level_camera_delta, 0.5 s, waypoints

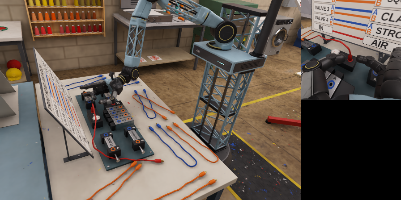R -236 638 950, -58 30 -75, -79 -1 61, 27, tips 0 -26 158, 30 122 160, 0 24 160, -30 123 158. Base. Camera 746, 4 54 84, 100 -8 0

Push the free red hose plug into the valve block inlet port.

R533455535539499487499t500500500i500503497m500499500r500502499 B500500500
